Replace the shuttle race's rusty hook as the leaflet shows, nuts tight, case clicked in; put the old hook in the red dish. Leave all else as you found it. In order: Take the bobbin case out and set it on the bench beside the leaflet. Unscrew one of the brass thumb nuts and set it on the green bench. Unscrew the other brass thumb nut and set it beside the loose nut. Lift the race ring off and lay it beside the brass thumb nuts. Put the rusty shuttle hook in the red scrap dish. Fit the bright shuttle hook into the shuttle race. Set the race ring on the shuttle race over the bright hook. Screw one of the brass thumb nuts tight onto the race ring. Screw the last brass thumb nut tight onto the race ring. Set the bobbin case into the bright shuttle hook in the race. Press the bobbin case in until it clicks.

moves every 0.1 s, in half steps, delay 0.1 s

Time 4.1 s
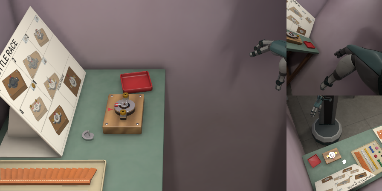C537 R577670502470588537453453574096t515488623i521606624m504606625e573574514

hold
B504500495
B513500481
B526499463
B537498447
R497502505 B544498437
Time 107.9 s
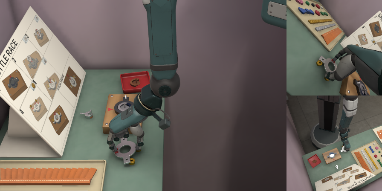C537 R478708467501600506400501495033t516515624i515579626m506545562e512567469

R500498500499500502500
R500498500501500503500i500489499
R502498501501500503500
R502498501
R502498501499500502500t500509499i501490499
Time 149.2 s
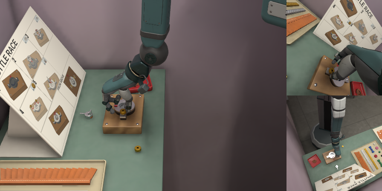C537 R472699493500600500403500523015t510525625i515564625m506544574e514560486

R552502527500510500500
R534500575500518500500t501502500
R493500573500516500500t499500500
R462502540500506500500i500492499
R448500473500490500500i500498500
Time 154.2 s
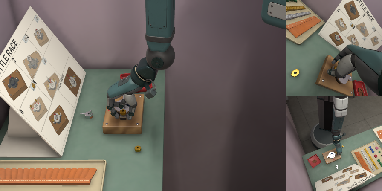C537 R477700493500600500403500525010t516529624i516564625m506544574e514559488

R492500575500516500500
R463502538498506499500t499499500i499492499
R450500474500492500500i499498500
R466500425501482498500
R508500428500484500500
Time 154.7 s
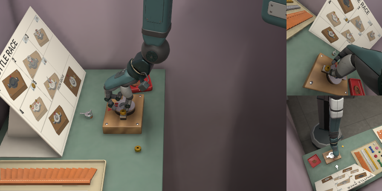C537 R471700496501600500403501526018t502521624i515564626m506544574e515560488

R542498462501494503500t515509500
R552502527500510500500t505505500
R533500576500520500500t501502500
R493500573500516500500i499500500
R462502540500506500500t499500500i500493498
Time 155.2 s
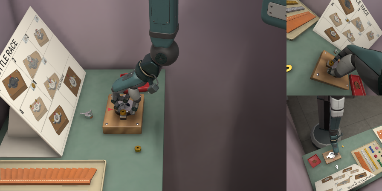C537 R477700501500600500405500531010t516529625i515565626m506544574e516560493

R449500476500490500500i500498499
R466500425501482498500
R510500426500486500500i500501500
R544498461t518508501
R552500527500510500500
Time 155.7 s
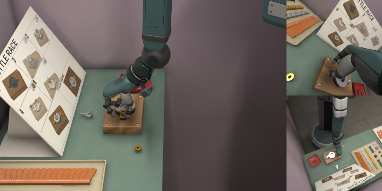C537 R475700491500600500403500523011t514528625i515564625m506544574e514560486

R533500576500520500500t502502500
R490500574t499500500
R465502547i498493499
R451500480500492500500
R466500425500482500500
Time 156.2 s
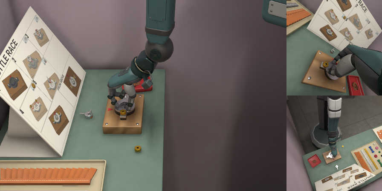C537 R472700501500600500404500529011t512529625i515565625m506544574e515560491

R510500426500486500500
R545500460t518504501
R549500523500510500500t513507499
R533500574500518500500t503502500
R492500575500516500500
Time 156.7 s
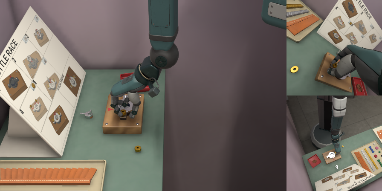C537 R477700497499600500404499528012t517530624i516571627m506544574e515559490

R465502542498506499500t498500500
R451500477500492500500
R466500425501482498500t499500500
R508500428500484500500
R544498461499496502500t518507501
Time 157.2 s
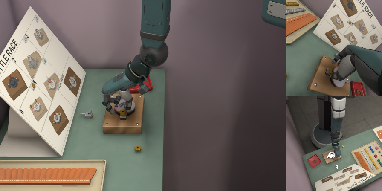C537 R472700493500600500403500523015t510524625i515564625m506544574e514560486

R552500527500510500500t507506499
R536500576500518500500t501502500
R506500567500514500500t499500500
R492502544
R485502517i499497499
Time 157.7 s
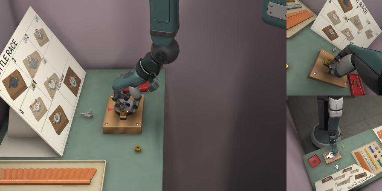C537 R477700502500600500405500531010t516529624i515565625m506544574e516560493

Ri500499500
R498500499
hold
R498500503i500501500
R485500505
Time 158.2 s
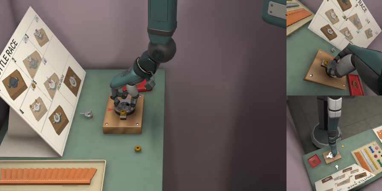C537 R476700503500600500405500531010t516529624i515564625m506544574e516560493

R473500502
R468500464498492499500
R475500426500484500500
R511500427500486500500
R546500458t518503502
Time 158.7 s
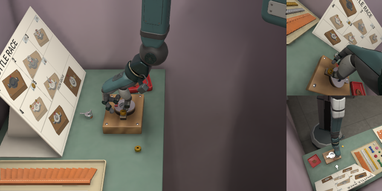C537 R472700494500600500403500524015t499524623i515564625m506544574e514560487

R550502518499510502500t522507501
R533502574499520502500t505502500
R494500576t500501500
R466502545t497499500i499493499
R450500479501492498500i499497500
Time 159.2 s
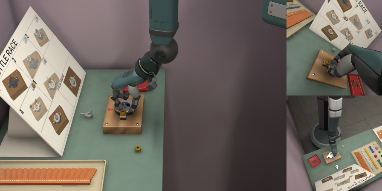C537 R475700503499600500405499532010t516530624i515565625m506544574e516560493

R465500427501482498500i499499500
R508500428500486500500
R545500460t518505502
R551500524500510500500t510507500
R536500571500518500500t502502500
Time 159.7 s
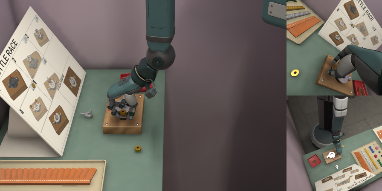C537 R477700493500600500403500526010t516529625i516564625m506544574e514559488

R508500568500516500500i499501500
R495502551
R488502521i499496499
R491500504
R497500498
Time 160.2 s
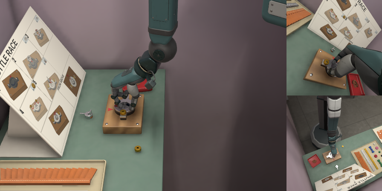C537 R476700502500600500405500532009t516529625i515564625m506544574e516560493

R499500502500500500500
R501498503
R500492500
R499482497t499498500i500503500
R504470493502498504500
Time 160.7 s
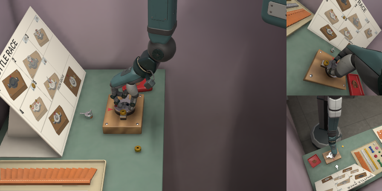C537 R476698502500600500405500532010t516529625i515564625m506544574e516558493

R507462488502498508500
R510472476503496514500t500499500
R513488466506494518500
R516498458507492523500
R518502455507490523500
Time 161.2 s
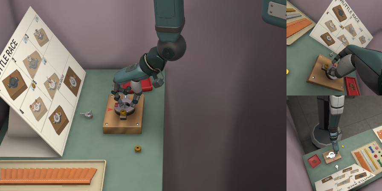C537 R478692496486599504405486527013t515527625i515566625m506544574e515556489

R519502453505490519500
R517500452503490511500
R516500454499490502500
R514500454498490492500
R512500453497490482500
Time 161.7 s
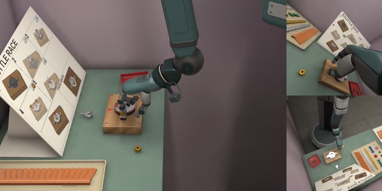C537 R482692484479598504404479518013t515527625i515566625m506544574e513559482

R511500455496490476500
R509504459496490476500
R507510465497492477500
R506526475498494485500
R502542485499496490500
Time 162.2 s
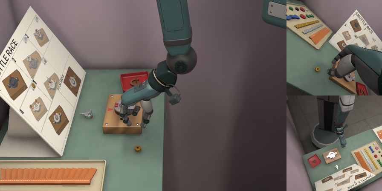C537 R485695474498600500401498511013t515527625i515566625m506544574e512555475

R501544491
R499532497
R500520500
R500510500
R500504500
